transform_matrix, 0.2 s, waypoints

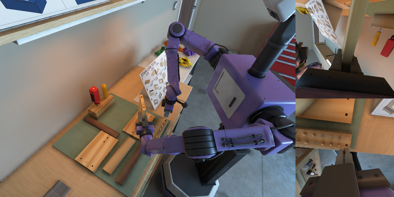R 337 -127 113, 1 0 -100, -28 -96 0, 6. L 502 -81 170, 10 -100 0, 99 10 1, 20. Base. Camera 577 497 874, -12 -71 -70, -99 8 9
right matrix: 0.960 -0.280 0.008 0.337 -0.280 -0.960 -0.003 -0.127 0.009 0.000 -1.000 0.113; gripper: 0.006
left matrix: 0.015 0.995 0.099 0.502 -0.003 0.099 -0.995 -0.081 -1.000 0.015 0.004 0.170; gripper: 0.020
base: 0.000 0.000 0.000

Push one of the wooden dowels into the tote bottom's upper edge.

right matrix: 0.960 -0.279 -0.002 0.365 -0.279 -0.960 -0.004 -0.115 -0.001 0.004 -1.000 0.167; gripper: 0.000
left matrix: 0.013 0.995 0.100 0.502 -0.001 0.100 -0.995 -0.081 -1.000 0.013 0.002 0.167; gripper: 0.001
